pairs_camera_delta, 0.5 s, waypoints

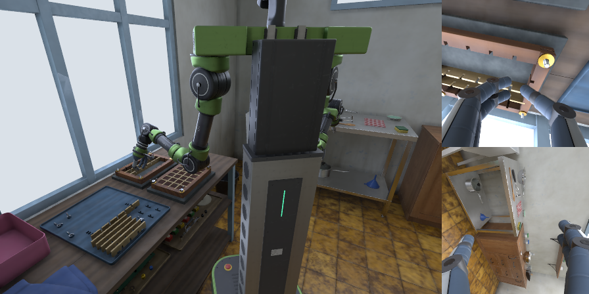R 729 -168 1402, 61 -5 79, 17 -97 -19, 126, tips 0 -75 146, 12 74 147, -12 74 147. L -466 115 1294, -24 75 62, -41 50 -76, 13, tips 0 16 145, 12 -14 147, -12 -15 146. Base. Camera 721, -1 -92 -40

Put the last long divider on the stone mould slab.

R: index index_x=+0 index_y=+0 index_z=+0 middle middle_x=+0 middle_y=+0 middle_z=+0 | L: position x=+3 y=+18 z=-42 rotation rx=+18.6 ry=-35.8 rz=-14.9 grip=+1 thumb thumb_x=+0 thumb_y=+0 thumb_z=+0 index index_x=+0 index_y=+0 index_z=+0 middle middle_x=+0 middle_y=+0 middle_z=+0 | base forward=+0 left=+0 turn_left=+0.0
